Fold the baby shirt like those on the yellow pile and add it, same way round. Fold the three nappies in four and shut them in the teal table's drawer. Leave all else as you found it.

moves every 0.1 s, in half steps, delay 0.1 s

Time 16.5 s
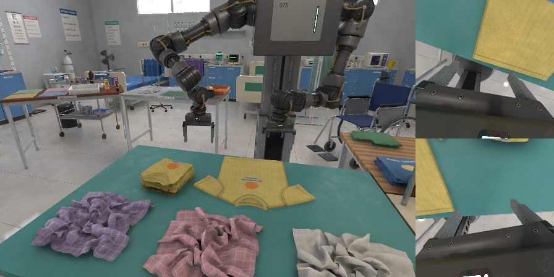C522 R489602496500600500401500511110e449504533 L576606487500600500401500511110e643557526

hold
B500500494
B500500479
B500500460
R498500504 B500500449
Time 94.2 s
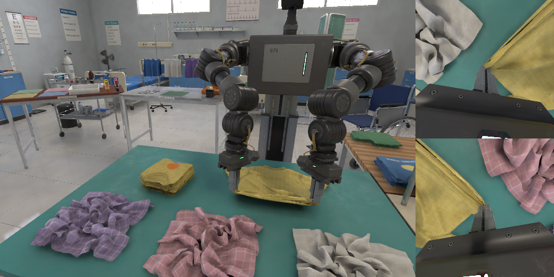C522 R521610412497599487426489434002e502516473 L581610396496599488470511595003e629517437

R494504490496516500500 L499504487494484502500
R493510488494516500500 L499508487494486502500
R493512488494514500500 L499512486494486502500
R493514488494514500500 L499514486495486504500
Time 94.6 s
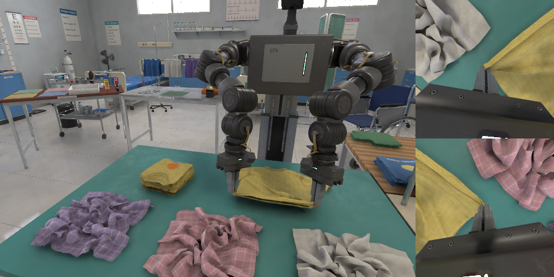C522 R519611410496599484419487442002e502518473 L580611393496599484460513591003e629519438

R493516488494512500500 L499516486495486504500
R496516489496512500500 L499516487497488503500
R494516490496510500500 L500516489496490501500
R497512493496508500500 L499514492496494501500
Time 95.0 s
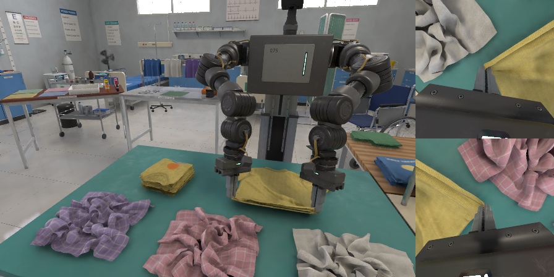C522 R518614408495598482415486449002e503521473 L580614391495598482453514587003e628522438

R496510495 L500510494496496501500
R497504497
L502502499500498500500
L502500499
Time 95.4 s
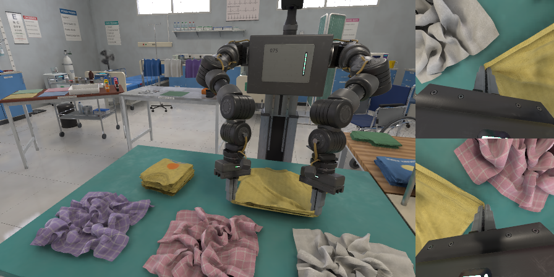C522 R518615406495598480414485452002e503523473 L580615390494598480450515586003e628523438

hold
hold
hold
hold
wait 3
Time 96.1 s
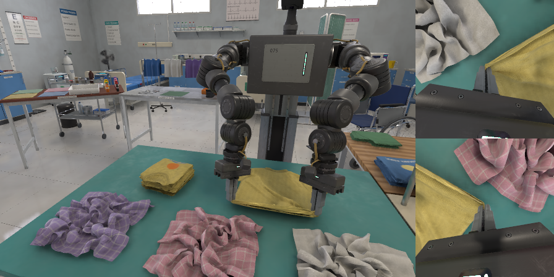C522 R518615406495598480414485452002e503523473 L580615390494598480450514585003e628524439

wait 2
R496506501500502500500 L500506500
R496512501498504501500 L497512499498498501500
R494518500 L495518498498496501500
R494520500498506501500 L495520498498494501500
R494524500 L497522497498494501500
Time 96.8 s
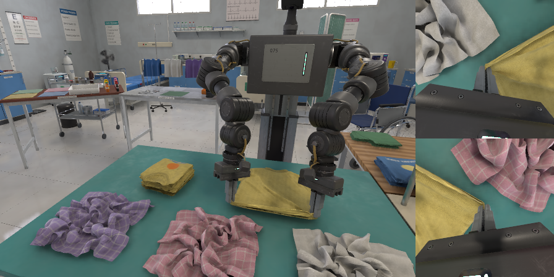C522 R517618406494598479413485453002e503524474 L579618389494598480449514585003e627525439

R494524500497506499500 L497522497498494501500
R494518500 L497518497
R494512502498504501500 L497514497498496501510
R496506501 L499508496498498501506
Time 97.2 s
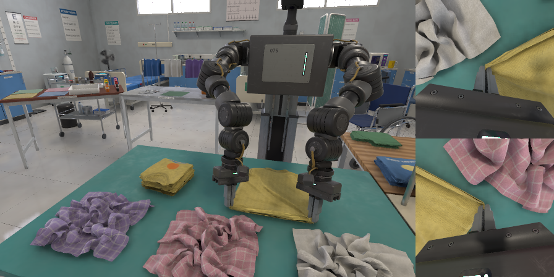C522 R517622406494597478411485456002e503527474 L578621389494598479446515583003e625528441

L502504495500498500519
hold
R502500499 L502498499500500500519
L502498499
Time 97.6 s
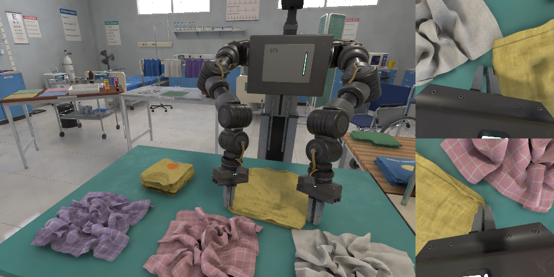C522 R516622406493597478411484457002e504528474 L578622388494597479445515582017e624529441

L504496499500500500509
L504492499499502498500
L504486500
L504476500499504498500
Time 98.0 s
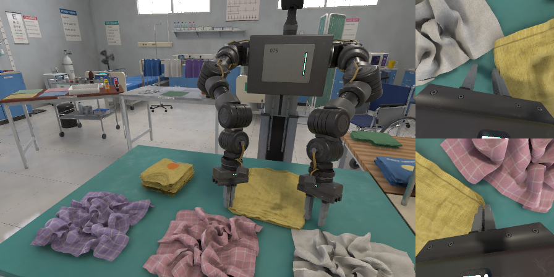C522 R516622406494597478411484457002e504528474 L579621388494597478446515583033e624529441

L504466500502506499503e511468489
L503460501502508499500
L503460503501510497500
L504466505501510497500
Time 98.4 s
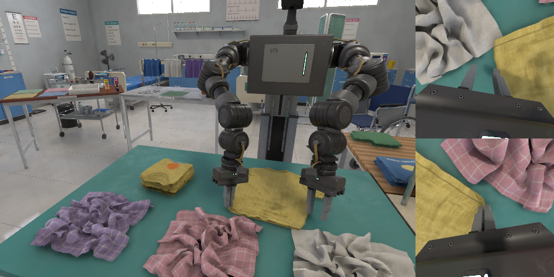C522 R516622406494597478411484457002e504528474 L580615388494598479449515585036e626524439

L504468505501512497500
L501476508503512497500
L498480512502516495500
L497484519502518495500
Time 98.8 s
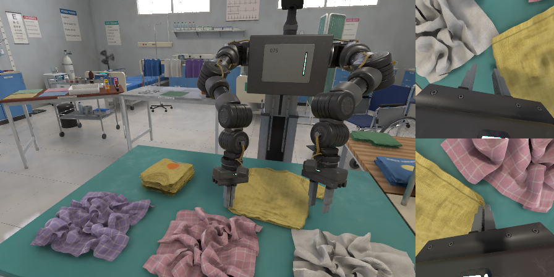C522 R516622406494597478411484457002e504528474 L580610389494598480456515589036e629519438

L494486528502522495500
L492486535502524495500
L491484542504528494500
L489484547504530494500
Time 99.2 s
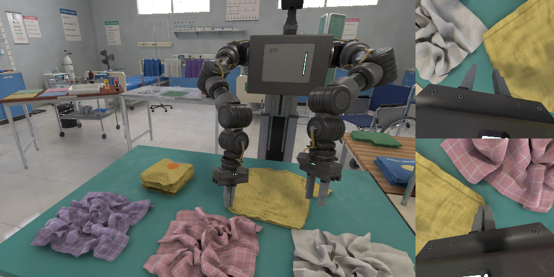C522 R516622406494597478411484457002e504528474 L579607394495598482470516594036e629516437

L487486555504532494500
L485488560503534492500
L484488562505538491500e491474499
L481488568506538493500
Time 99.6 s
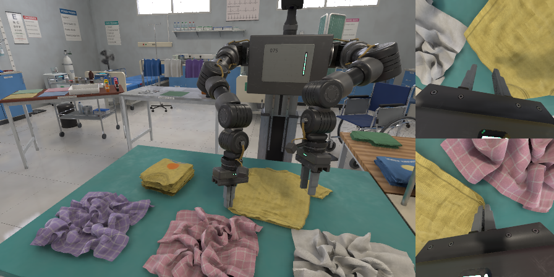C522 R516622406494597478411484457002e504528474 L576604404496599485491514599036e631512437

L481488568506538493500
L480488570506538493500
L481490572506540493500
L481490572507540495500
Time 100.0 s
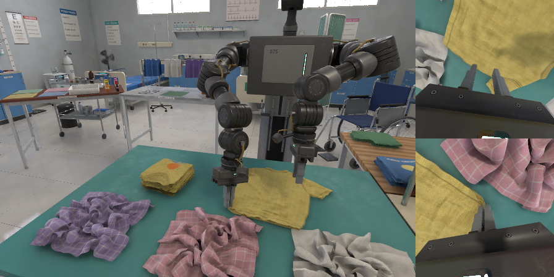C522 R516622406494597478411484457002e503528474 L573602417497599490517511598036e629508437

L481492572507540495500
L480492570507538495500
L481492568505536496500
L483492565505534496500
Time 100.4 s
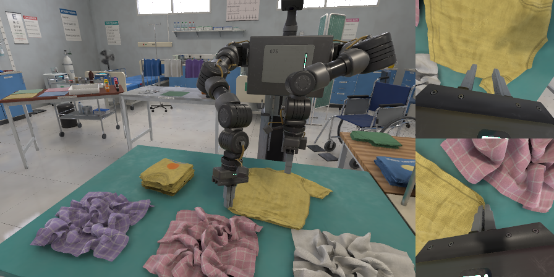C522 R516622406494597478411484457002e503528474 L569601430498600494541506591036e626506438

L484494562506534498500e480486508
L484494558506530498500e480488508
L486496553506528498500e480488508
L487498548504524499500
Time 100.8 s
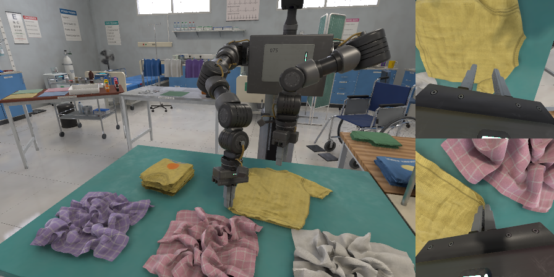C522 R516622406494597478411485457002e504528474 L566599442499600497559503580036e622503440

L488498541504522499500
L490498534504518499500
L492498524504514499500
L497498514
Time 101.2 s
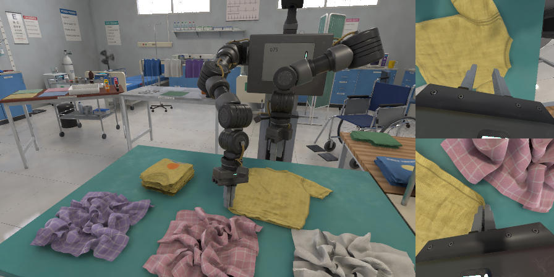C522 R516622407494597478411485457002e504528474 L564599449500600500570500572036e618502441

hold
hold
hold
L496500501499506503500
L491500504499514503500
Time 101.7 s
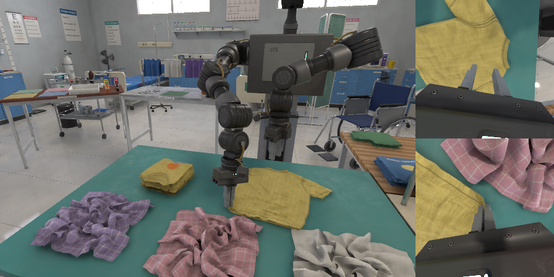C522 R516622406494597478411484457002e504528474 L564599450500600500571500570036e617502442

L488500507499520503500
L488500507499522503500
L486502508499526503500
L485502506500528504500
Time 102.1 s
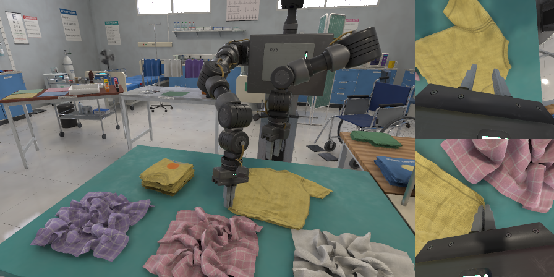C522 R516622406494597478411484457002e504528474 L562599451498600500579502561036e616502442

L481502507500530504500
L481502507498530505500
L480502510498532505500
L480502510498534505500
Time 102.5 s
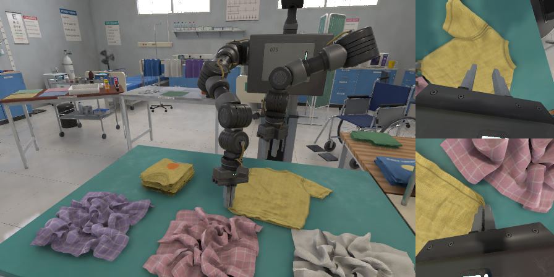C522 R516622406494597478411484457002e504528474 L558600452495600499590504544036e615502443

L480504510497536503500
L478504509497536503500
L478504509496538506500e483492511
L476504510496540506497
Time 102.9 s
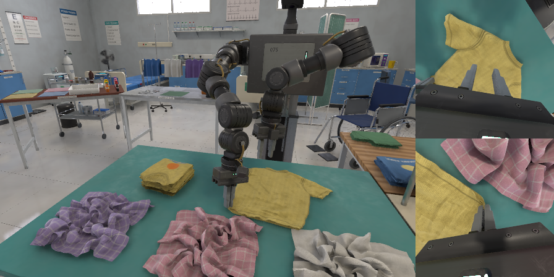C522 R516622406494597478411484457002e504528474 L554600454493600499597507522036e612501445

L477504511496540506500
L477504511496540506500
L476506510496540506500
L474506510493542505500
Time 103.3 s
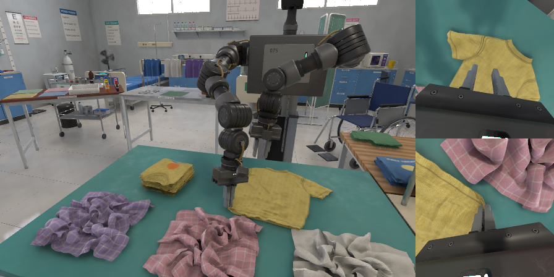C522 R516622406494597478411484457002e504528474 L550601456489599499599511496033e610500446

L475506512493542505500
L475506512493542505500
L475506512493540505500
L474506510491542506500
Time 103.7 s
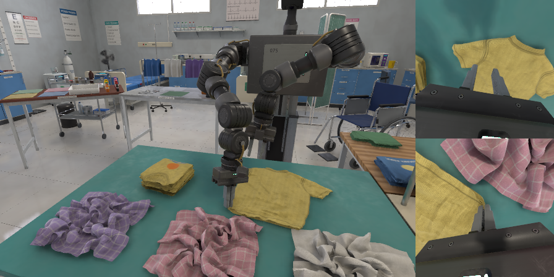C522 R516622406494597478411484457002e504528474 L545603458485599498594513469033e606500448

L476508510491542506500
L476508510491542506500e494516502
L477508511493540505500e497526499
L478506509493536505500
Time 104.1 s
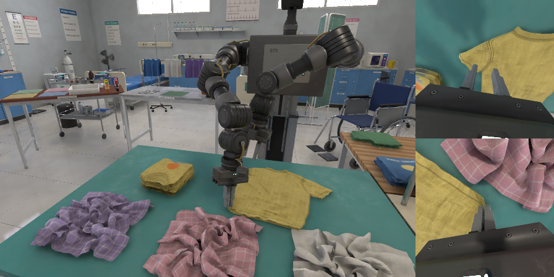C522 R516622407494597478411484457002e504528474 L540604460482598498582514444033e603501450

L485506506495524504500
hold
hold
hold
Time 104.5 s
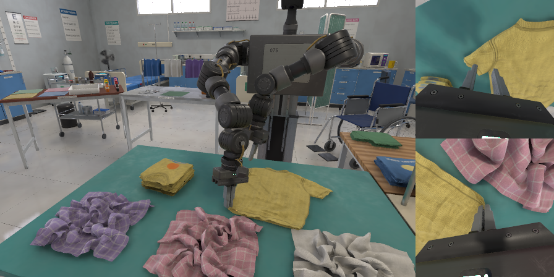C522 R516622407494597478411484457002e504528474 L538605461479598498573514433033e603503450

hold
L493502503496514501497e498508501
L484506508494526502500e496518501
L478508511493536503500e494526502
L478508509491534504500e494526502
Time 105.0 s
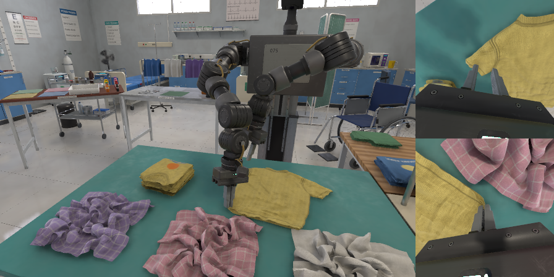C522 R516622406494597478411484457002e504528474 L536606462478598498565513425030e602505451

L480508508491534504500e493522505
L480510510491532504500e491522506
L481510507493530503500e491524504
L481508507493528503500e491516506
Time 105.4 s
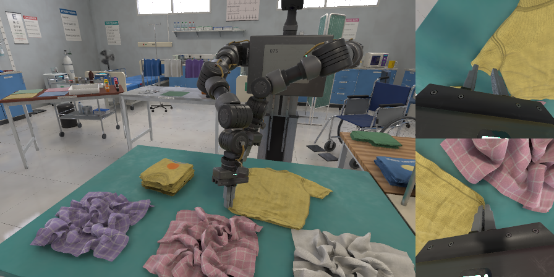C522 R516622406494597478411484457002e504528474 L532607464476597497547509412030e601509451

L483512507493526503500e493524505
L485508506493524503500e497522503
L487508505494522502500e497520503
L487510505494520502500e491516506
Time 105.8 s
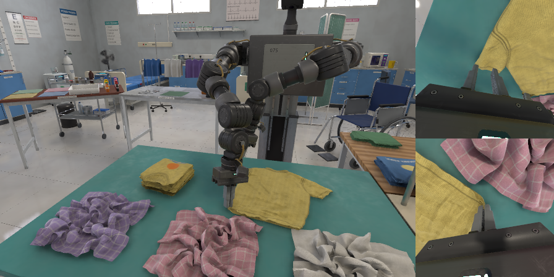C522 R516622406494597478411484457002e504528474 L529609465474596497532506405030e600513452

L487508505494516502500e492508507
L490510506496514500500e496514506
L493508503496512500500e493518505
L494514502497510499500e495524504
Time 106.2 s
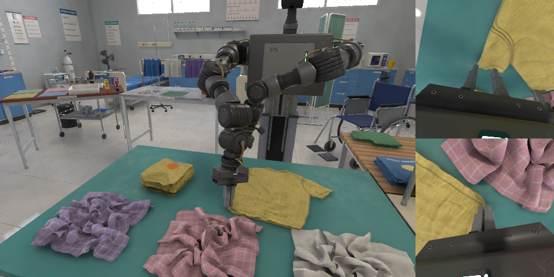C522 R516622406494597478411484457002e504527474 L527611466473596497522503402030e599515453

L494512500498508501500
L494514500498506501500
L496518501498506501500
L496520501498506501500e498522505
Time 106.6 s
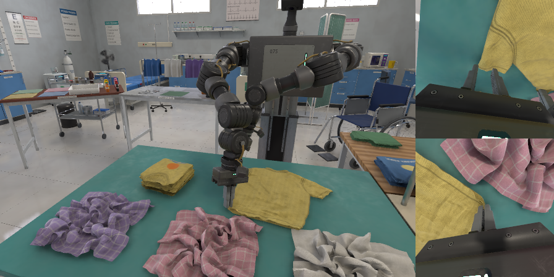C522 R516622406494597478411485457002e503528474 L526614466473596497517501401030e598519454

L496520500e500528504
L496520500498504501500e500530504
L497518499497504499500e498522505
L498516501
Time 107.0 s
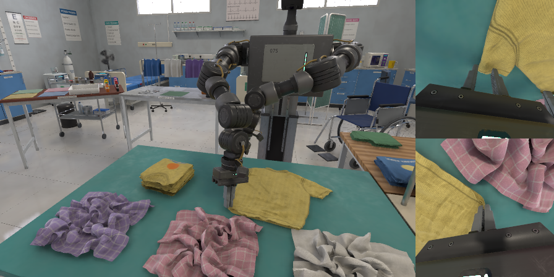C522 R516622406494597478411484457002e504528474 L525617466472596497513500401030e598523455

L498512501500502500500
L498510501500502500500
hold
hold
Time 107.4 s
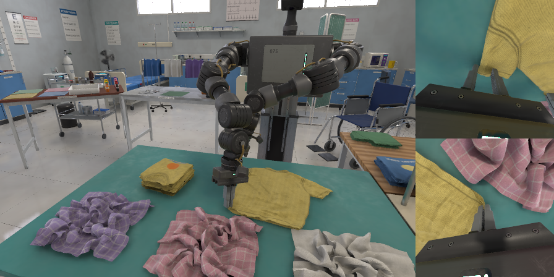C522 R516622406494597478411484457002e503528474 L524620466473596497512500401030e597526456

L500500500
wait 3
L498502501
L498504501
L498506501
L500506500
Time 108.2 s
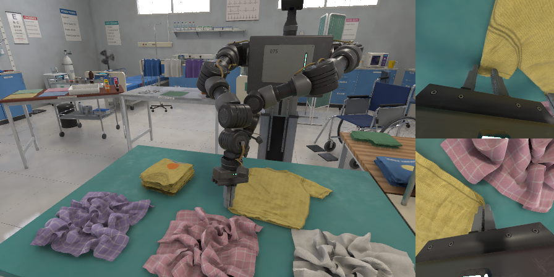C522 R516622406494597478411484457002e503528474 L524620466473596497512500401030e597526456

L500506500
L498506501
L498506501
L498506501
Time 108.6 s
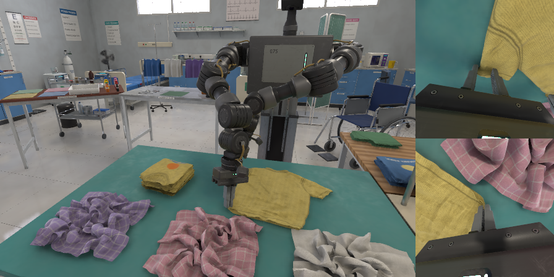C522 R516622406494597478411484457002e503528474 L524621466473596497512500401030e597527457

L499506498500500500497
L497504499500500500509
L498504501
L498504501
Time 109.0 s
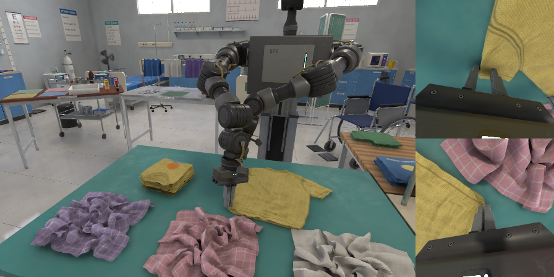C522 R516622406494597478411484457002e503528474 L524622466473596497512500401029e596528457

L500506500
L500506500
hold
L500506500500500500496
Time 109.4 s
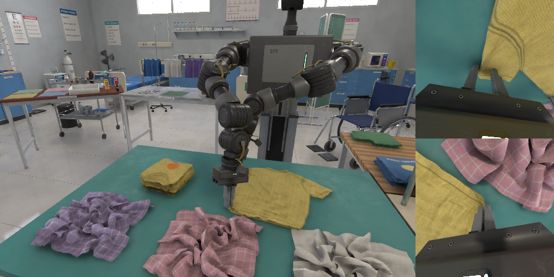C522 R516622407494597478411484457002e503528474 L523623466473596496512500401029e596528457

hold
hold
hold
L501504502502500499496
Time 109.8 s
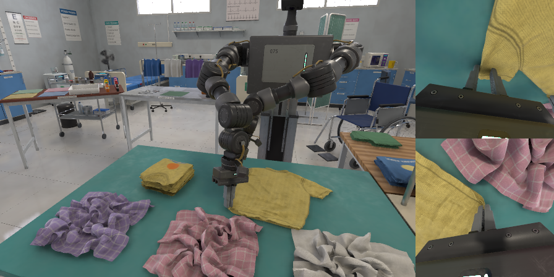C522 R516622407494597478411484457002e503528474 L523623466473596496512499401025e596528457

hold
L501506502
hold
L501506502503500501497
hold
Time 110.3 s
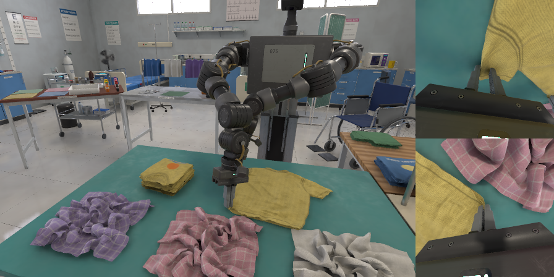C522 R516622407494597478411484457002e503528474 L523623466473596496512499401021e596528457

hold
hold
L501504502500500500496
hold
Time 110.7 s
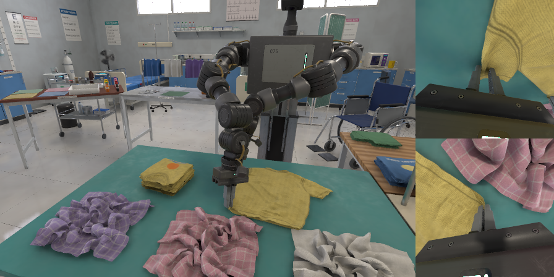C522 R516622406494597478411484457002e503528474 L523623466472596497512500401019e596528457

L500506500
L500506500
L500506500502500499496
hold
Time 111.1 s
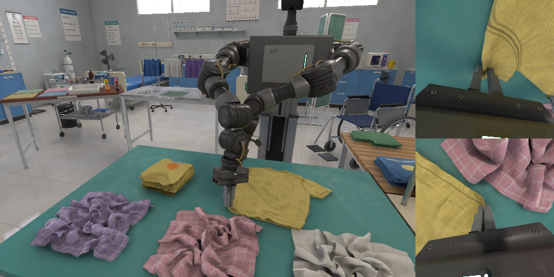C522 R516622407494597478411484457002e503528474 L523623466472596496512500401015e596528457

hold
L501504502
L501506502500500500497
L501506502500500500506
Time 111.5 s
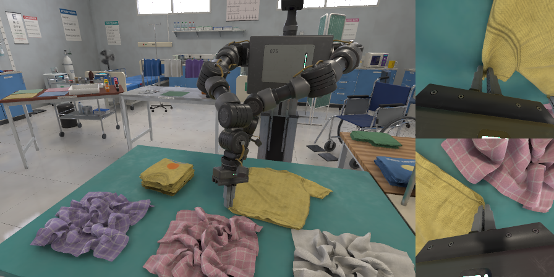C522 R516622407494597478411484457002e503528474 L523623466473596497512500401011e596528457

hold
hold
L500504500502500499497
hold
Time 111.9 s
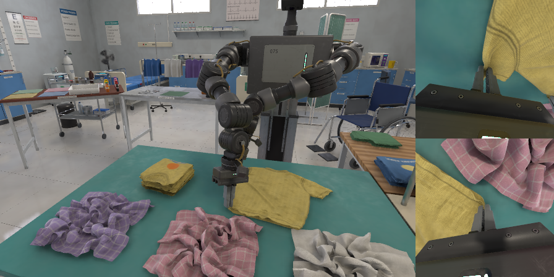C522 R516622407494597478411484457002e503528474 L523623466472596496512500401007e596528457

L500506500
hold
hold
hold
L501504502500502500490
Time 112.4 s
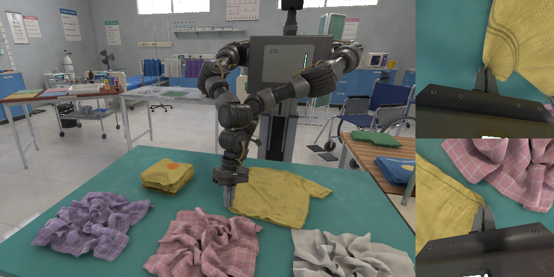C522 R516622407494597478411484457002e503528474 L523623466473596497512500401004e596528457

L501506502
hold
hold
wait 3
R502496499499502498500 L504496499502496499500
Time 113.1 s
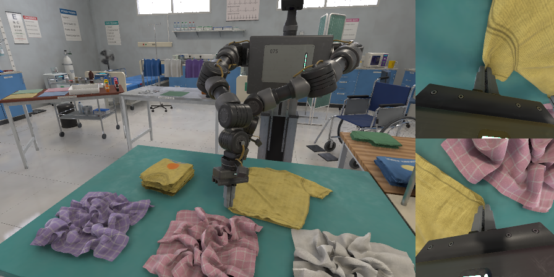C522 R516622407494597478411484457002e503528474 L523623466472596497511500401003e596528457

R502492499499504498500 L506486498502492499500
R504486499499506498500 L511472496504488500500
R506482498499508498500 L513462495504486500500
R507480497499510498500 L519460493506482500500
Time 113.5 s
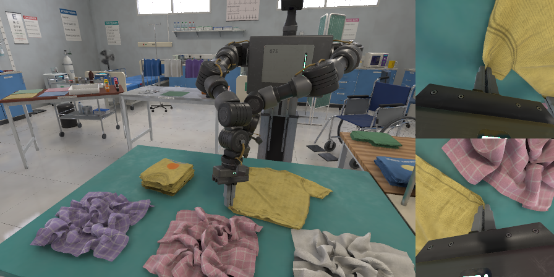C522 R517621406494597478410485459002e503527474 L525619465473596497517502401003e597527456

R509482496499510498500e506484498 L519464493506482498500
R509484496497510499500 L519468493506480498500
R509486496497510499500 L519470493508480499500
R510488498499512496500 L522474491508476499500
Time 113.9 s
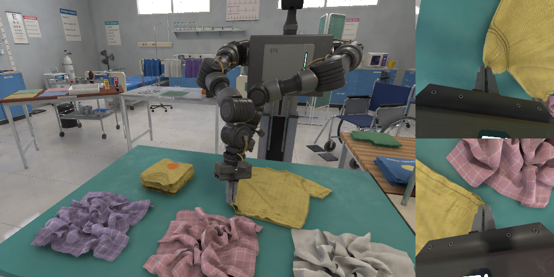C522 R518617406494597477408486465002e503525474 L528613464474596497528505404003e601523453

R509488496499514496500 L522474491508476499500
R509488496499514496500 L524476490508474499500
R509488496497514499500 L522476489508474499500
R512490497497514499500 L526480490508472499500
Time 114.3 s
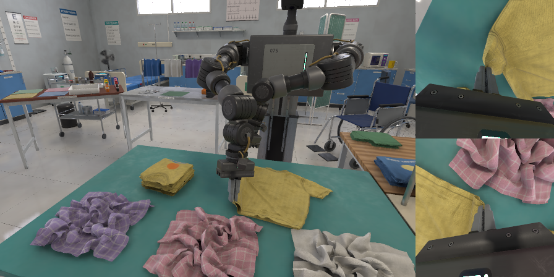C522 R520615405494597477405487473002e504524474 L532608462474597498543510410003e605521449

R514490497497514497500 L526480490508470499500
R511492496499514496500 L530484488510470498500
R511492496499516496500 L527484487510470498500
R511494496499516496500 L528486489509468496500
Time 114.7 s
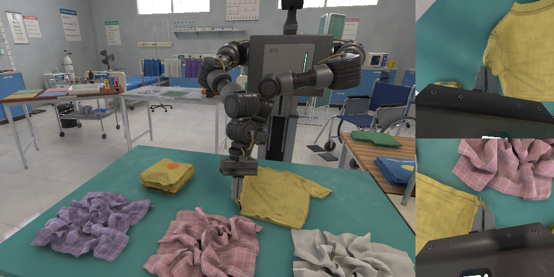C522 R522613404493597476402489482002e504524473 L537604460475597499559514421003e610520446

R514494497497516497500 L528488489510468498500
R513494495496516495500 L530490488510466498500
R515496494496516495500 L532492488510466498500
R515498494497518497500 L532492488509466496500
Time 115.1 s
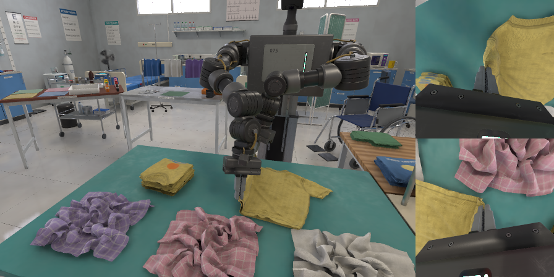C522 R524612403493597475401491492002e506524473 L542602458476597500575518436003e615520443

R516498496497518497500 L532494488509466496500
R513498495497518497500 L532498488509466496500
R511498496498518494500 L532500488510466498500
R513500495498516494500 L532502488510466498500
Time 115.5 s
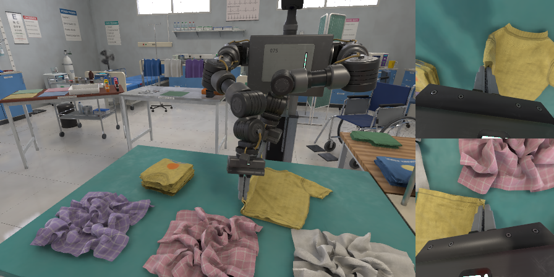C522 R527612402492596474400493504002e508525473 L548601455478598501587520455003e620521441

R513500495496516495500 L531502486509466496500e528494489
R513502495497516497500 L530504488507466497500e520482490
R514502497497518497500 L530504488507466497500
R514502497499516496500 L530506488507468497500
